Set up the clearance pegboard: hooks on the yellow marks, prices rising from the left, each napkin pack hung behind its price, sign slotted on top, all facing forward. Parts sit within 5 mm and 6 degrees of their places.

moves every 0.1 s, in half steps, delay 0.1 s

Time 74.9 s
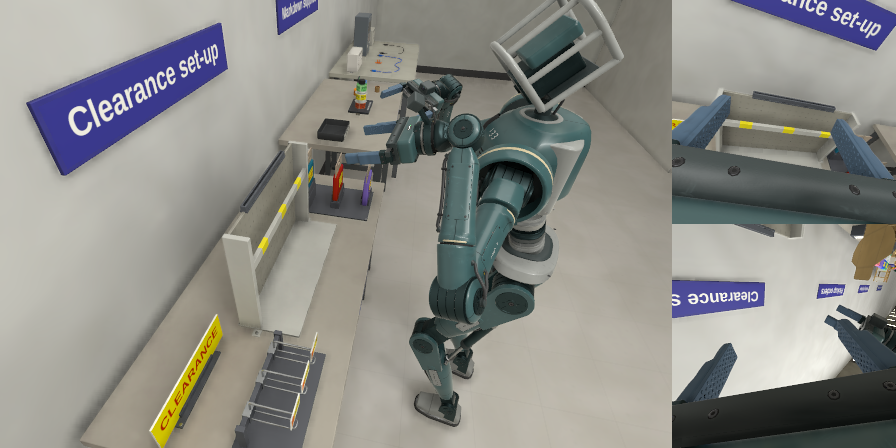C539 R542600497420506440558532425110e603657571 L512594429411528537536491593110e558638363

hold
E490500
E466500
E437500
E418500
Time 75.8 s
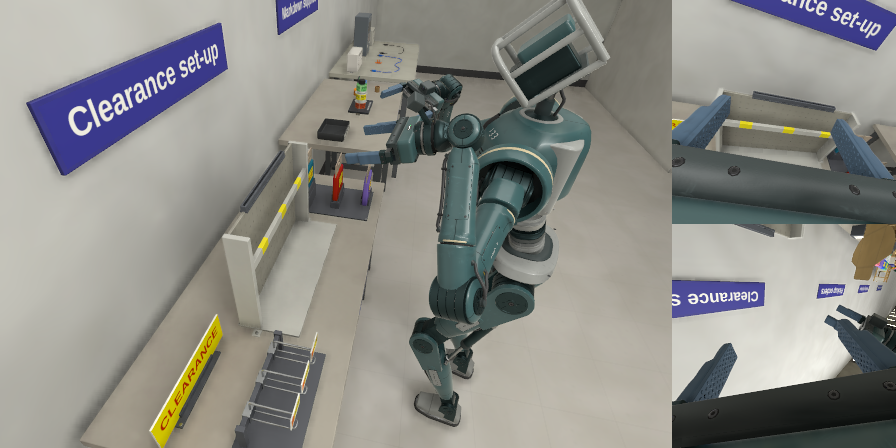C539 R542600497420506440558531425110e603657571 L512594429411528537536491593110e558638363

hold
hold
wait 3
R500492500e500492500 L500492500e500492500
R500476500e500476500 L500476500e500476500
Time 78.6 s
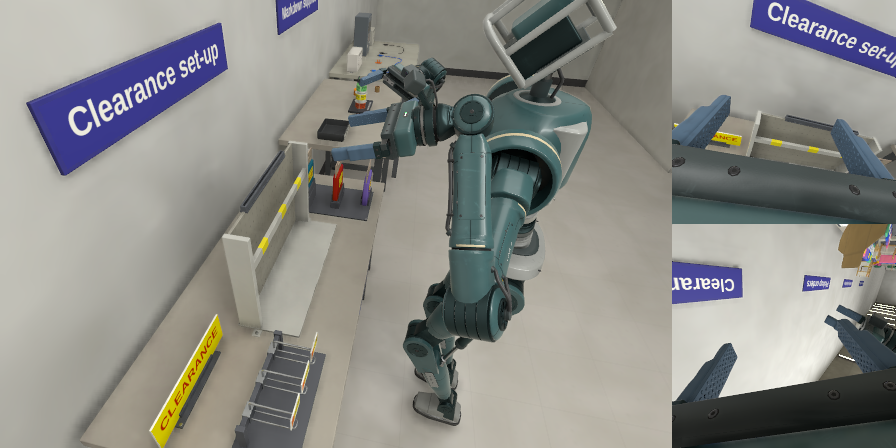C539 R524584472428506431567532432110e577642553 L502579401408528526525491596110e556623341

B512531527
B511528524
B509523520
B506517515
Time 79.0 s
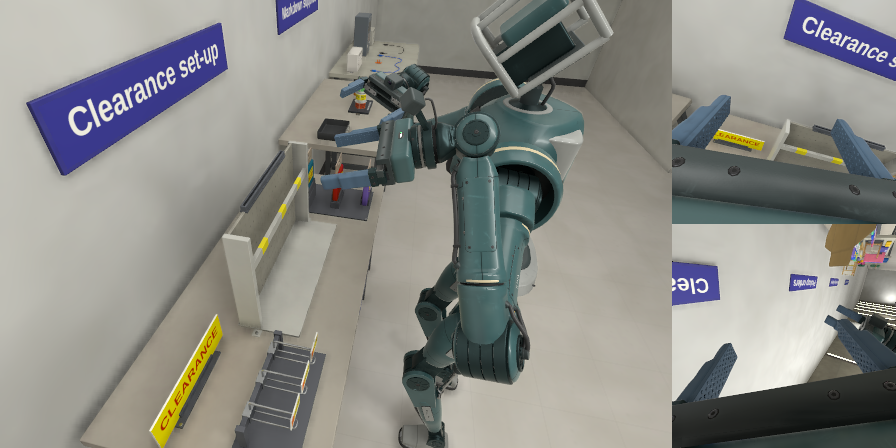C539 R513584452433506426572532438110e559642538 L497579380406528519517491598110e556623325

B504511510
hold
hold
hold
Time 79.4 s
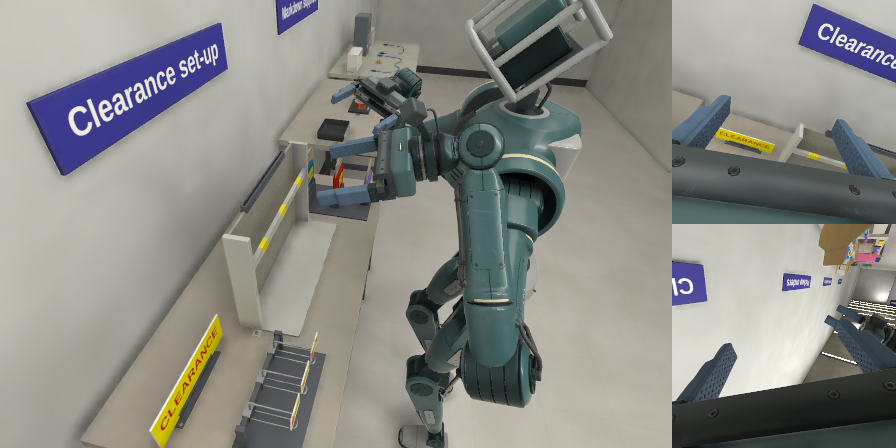C539 R510584444436506423574532441110e552642532 L496579372405528516514491599110e556623318

hold
hold
hold
hold
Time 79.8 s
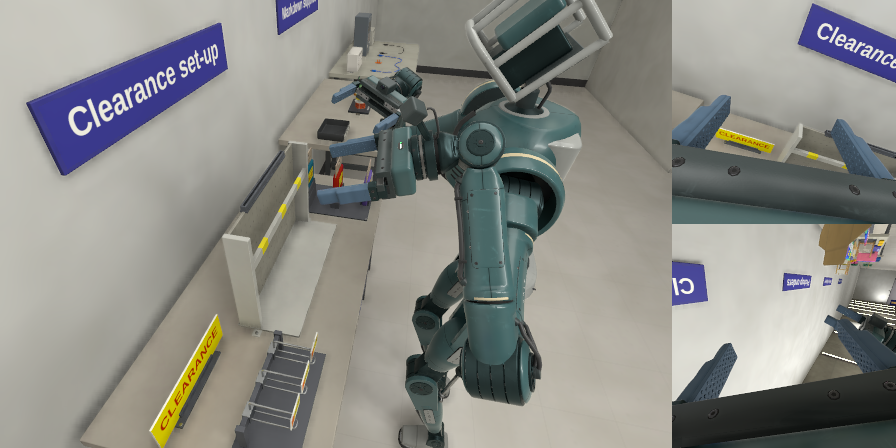C539 R510584445436506424574532440110e553642532 L496579372405528516514491599110e556623319

hold
R502504508502500499460 L494508500499500498460
R504512520506500498460 L484518500499500496460
R507522540510502497460 L469536502498502492460
R509530556513502494460 L457552504497502490460
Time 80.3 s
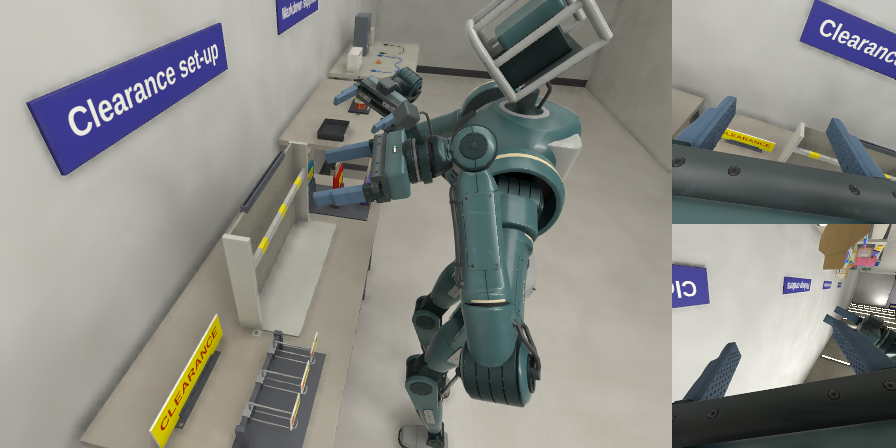C539 R511586448436509424574532441096e554642534 L494581372406530516514491599094e556623319

R514542573519502493460 L442568502496502487460
R516550587523502493460 L434580502496502485460
R518552593525504493460 L432584503495502483460
R516552593524504491466 L432586503493502483467
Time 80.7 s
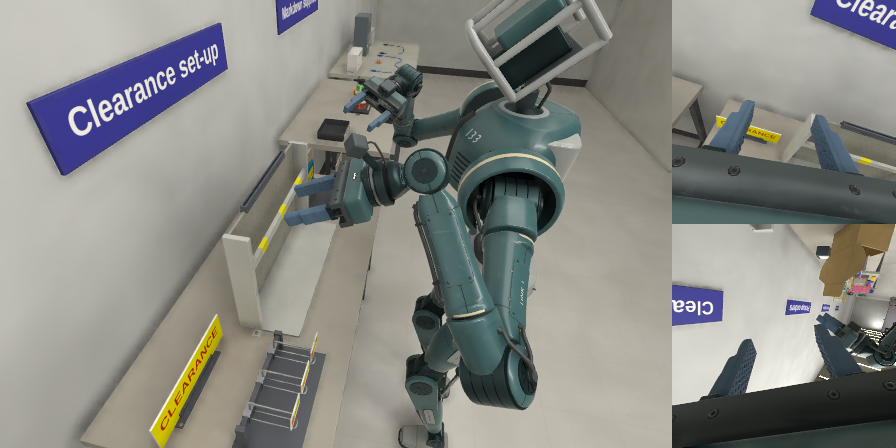C539 R513595465435522427574537445060e564641548 L481597373410540516515493599058e558628320

R516552595524502491500 L435590500493502483500
R516552595524502491500 L443596497495504483500e509490493
R516552595524504491500 L453600495495504483500
R518552595524504491500e585488536 L461604494495502483500
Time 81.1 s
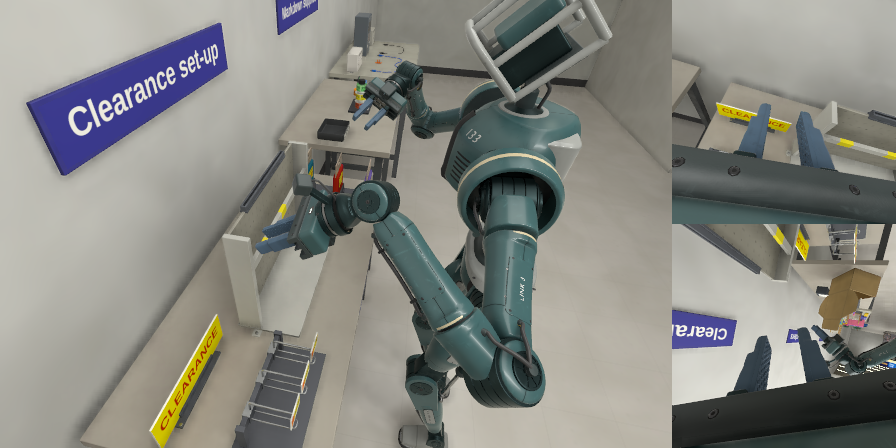C539 R517606486435539435576542450030e583639562 L468616373416552516516495599030e559627319

R518552595524502491500 L469606492495502483500
R516550595524502491500 L478608489495502481500
R516550595524504491500 L488610487495502481500
R516550595524504491500 L498610486493502483500e506506500
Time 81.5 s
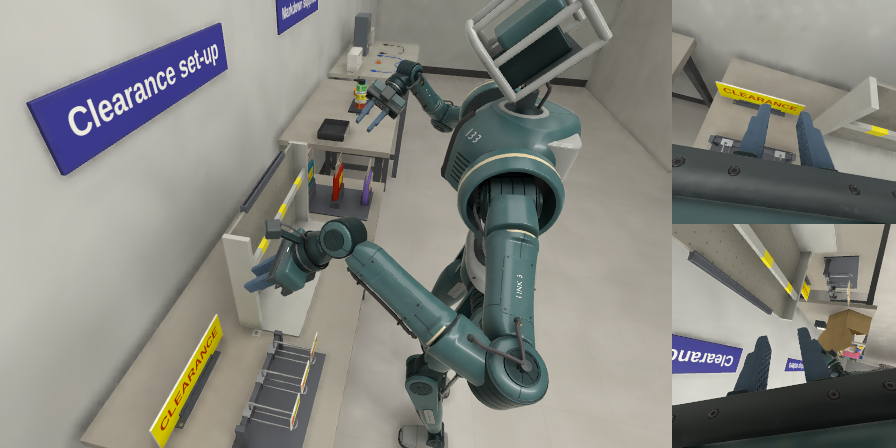C539 R521617507436554445577546456030e602636569 L462640371425564515517497598030e560626318

R517550597524504491500 L508612485493504483500
R517550597524502491500 L514610484495502483500
R517550597524502491500e549494499 L518608484495502483500
R517550597525504493500 L520608484496502485500
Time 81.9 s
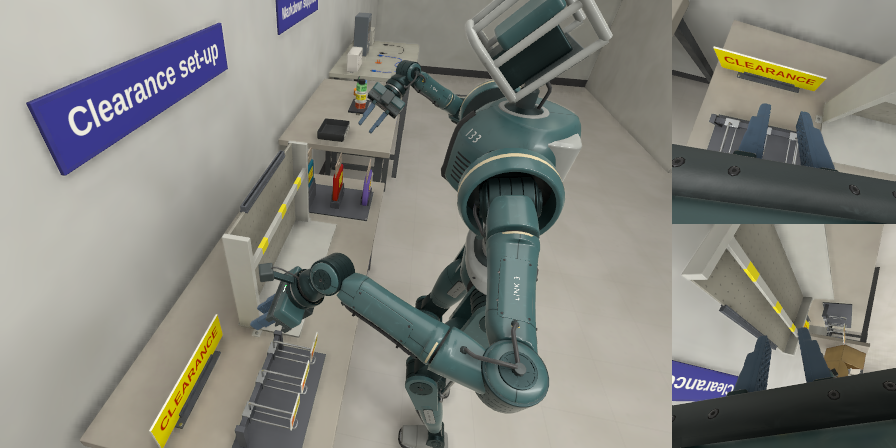C539 R525628528439567457579548462030e618632572 L463664368434574514519499598030e562629319

R517550597525504493500 L520608484496502485500
R517548597524504491500 L517606485496502485500
R516548600524504491500 L506592490497502490500
R516550600526504490500 L497578497498502494500
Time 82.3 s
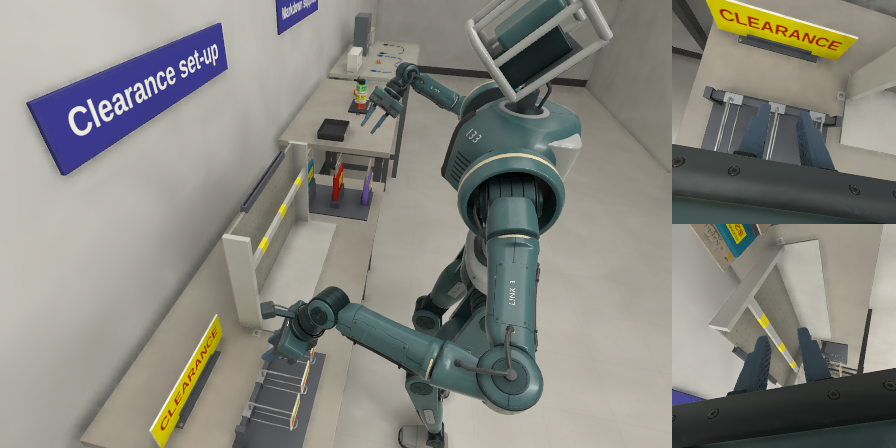C539 R529639549442577471581549469030e626633570 L467687364442581512521500598030e564634321

R516548600525504493500 L494552500
R516548600525504493500 L494530502
R518548599524504491500 L496512501
R516544595524504491500 L498504501
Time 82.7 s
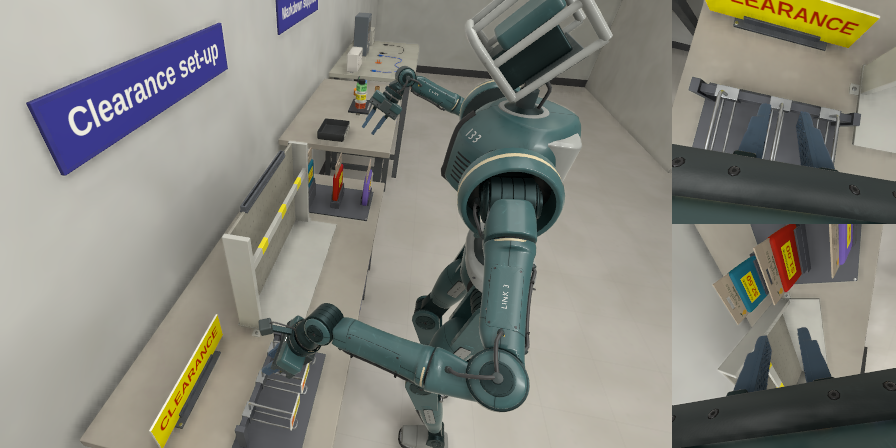C539 R533650570447584487584549476030e630634569 L466697364444582512521500598030e563641324

R513538584521504494500
R511532570517502495500
R509522547512502497500
R506514527508502498500
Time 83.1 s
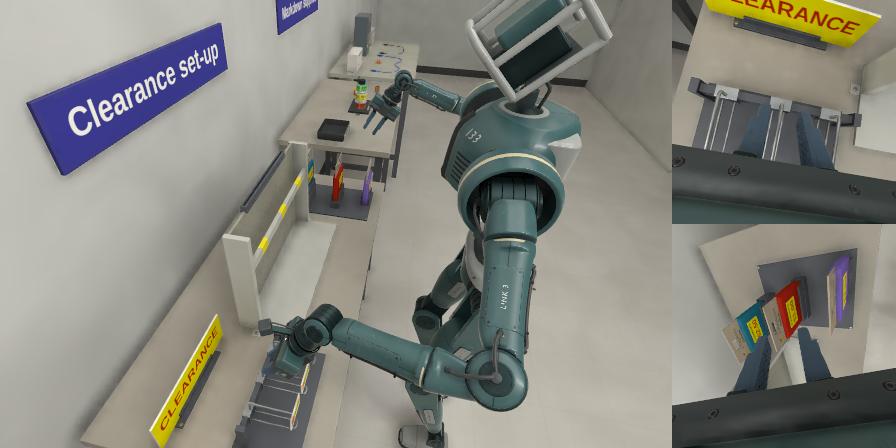C539 R536658587451587501586548481030e632633569 L466697364444582512521500598030e563641324

R501506512
hold
R500500500
hold
L500502500500500500492
L498506499
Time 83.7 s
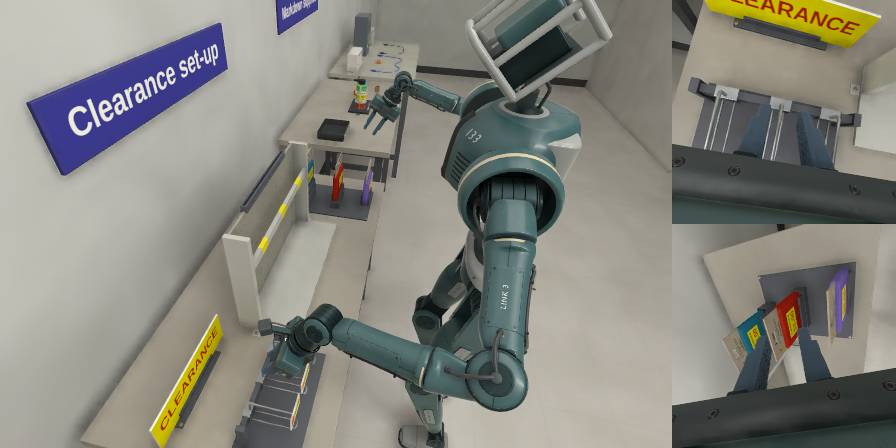C539 R536659590451587503586548482030e632633569 L466697364444582512521500598030e563641324

L496514499500500500492
L492526500500500500494
L488534501498500501500
L487540504
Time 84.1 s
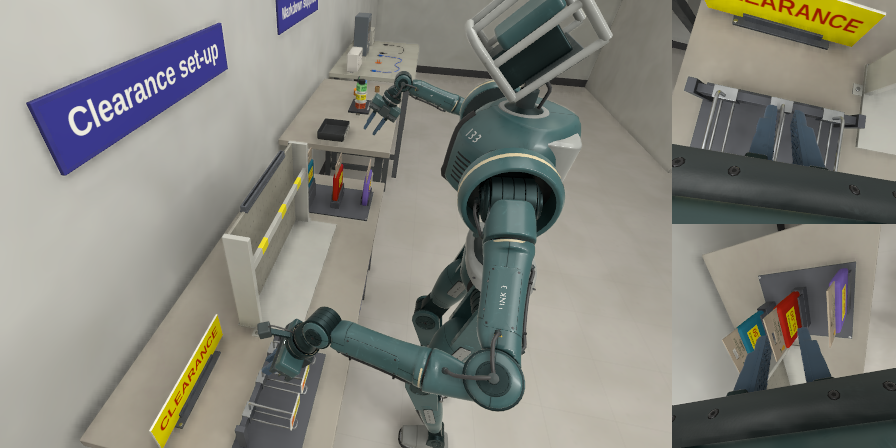C539 R536659590451587503586548482030e632633569 L465700364444582512521500598015e562643326

L487538504
L490530503
L494520500
hold
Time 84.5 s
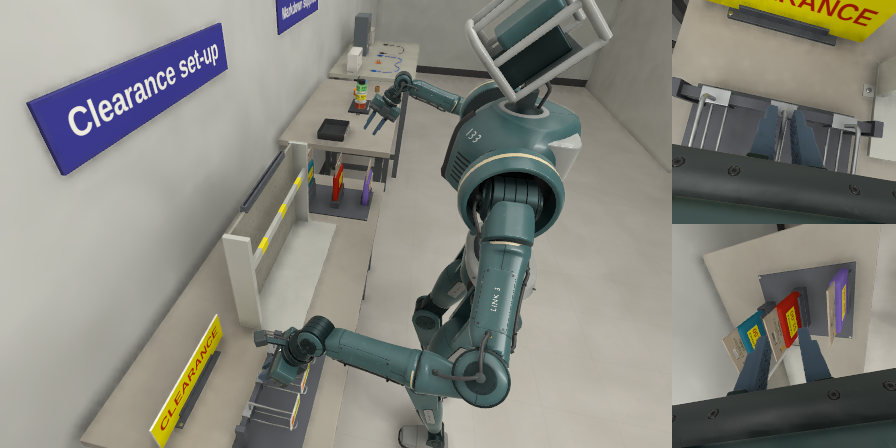C539 R536659590451587503586548482030e632633569 L462708365444582512521501598015e561648330

hold
hold
L500500500500500500493
hold
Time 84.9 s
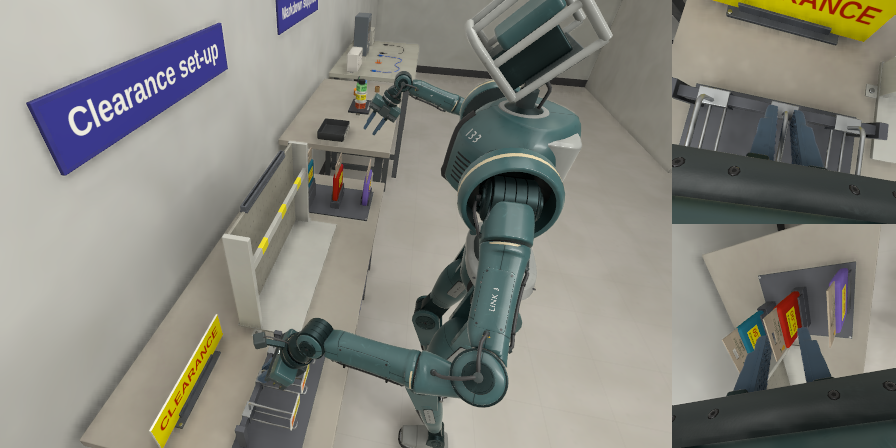C539 R536659590451587503586548482030e632633569 L462709365444582512521501598015e561649330

L500500500500500500496
hold
L500500500500500500497
hold
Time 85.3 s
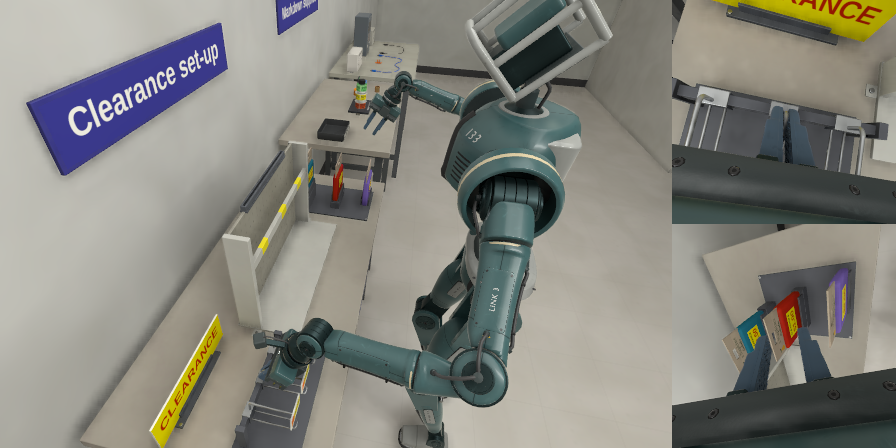C539 R536659590451587503586548482030e632633569 L462709365444582512521501598005e561649330

hold
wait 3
L500490500
L500480500
L500464500
